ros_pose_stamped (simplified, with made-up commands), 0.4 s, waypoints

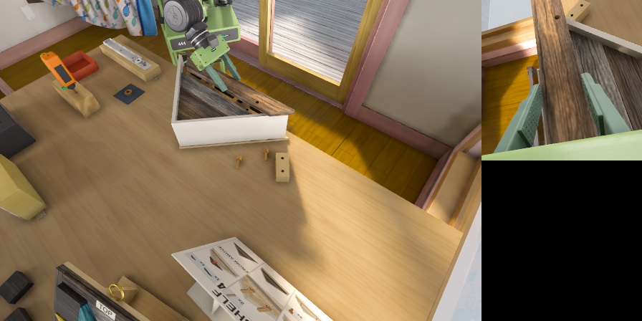R 734 74 150, 58 41 -70, 59 -81 0, 53. Base. Camera 1398 -25 703, -55 9 -83, 23 97 -5
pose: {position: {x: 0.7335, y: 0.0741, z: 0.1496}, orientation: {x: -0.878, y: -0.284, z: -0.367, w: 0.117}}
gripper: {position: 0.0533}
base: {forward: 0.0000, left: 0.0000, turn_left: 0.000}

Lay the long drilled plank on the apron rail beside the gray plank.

pose: {position: {x: 0.6906, y: 0.0621, z: 0.1314}, orientation: {x: -0.879, y: -0.286, z: -0.364, w: 0.117}}
gripper: {position: 0.0421}
base: {forward: 0.0001, left: 0.0000, turn_left: 0.000}
